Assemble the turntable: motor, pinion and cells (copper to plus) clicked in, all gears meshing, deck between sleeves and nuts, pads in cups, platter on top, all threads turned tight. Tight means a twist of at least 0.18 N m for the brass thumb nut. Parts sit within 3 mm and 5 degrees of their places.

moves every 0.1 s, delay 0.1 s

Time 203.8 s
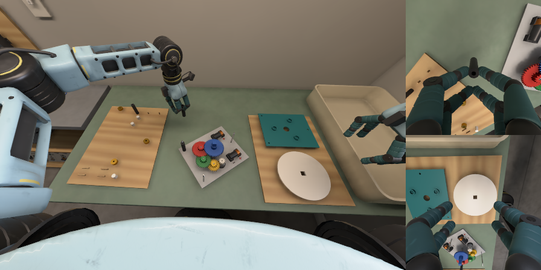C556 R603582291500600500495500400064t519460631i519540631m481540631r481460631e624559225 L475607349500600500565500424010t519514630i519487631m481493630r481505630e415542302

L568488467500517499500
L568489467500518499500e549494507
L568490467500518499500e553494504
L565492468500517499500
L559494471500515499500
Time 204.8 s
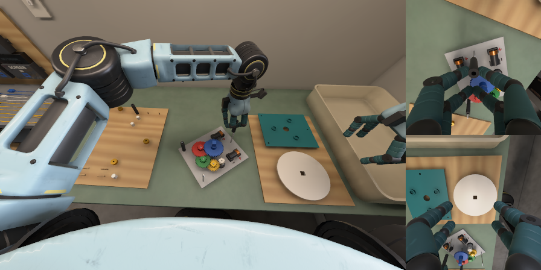C556 R603582291500600500495500400064t519460631i519540631m481540631r481460631e623559225 L524601326500600500526500404010t519514630i519487631m481493630r481505630e450540305

L499500499500500500500
hold
hold
L499502500
L499504500
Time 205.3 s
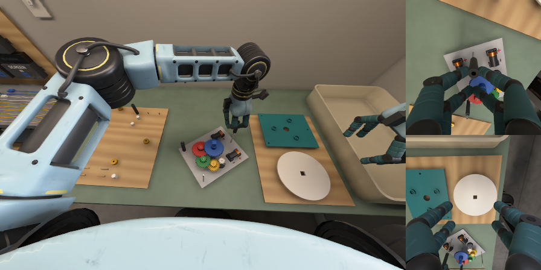C556 R603582291500600500495500400064t519460631i519540631m481540631r481460631e624559225 L525601326500600500526500403010t519514630i519487631m481493630r481505630e451540305

L499505500
L499507500
L498512499
L498518499
L498523499
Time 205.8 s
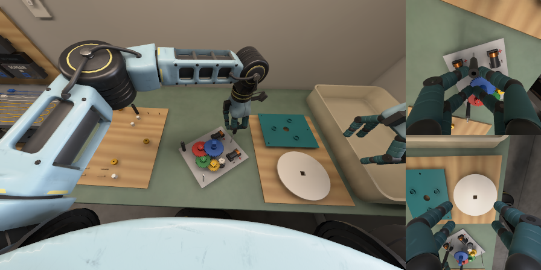C556 R603582291500600500495500400064t519460631i519540631m481540631r481460631e624559225 L525604326500600500526500403010t519514630i519487631m481493630r481505630e451542305

L499525499
L499527499
L499526499
L499526498
L499523499
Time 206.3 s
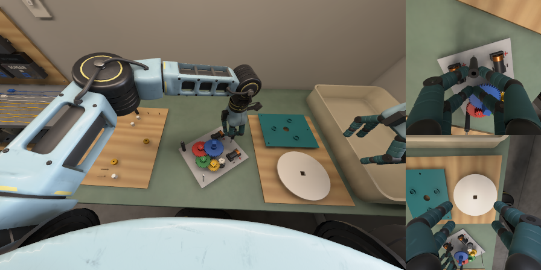C556 R603582291500600500495500400064t519460631i519540631m481540631r481460631e624559225 L525615326500600500526500403010t519514630i519487631m481493630r481505630e452547306

L499519499
L499513499
L499508499
hold
hold
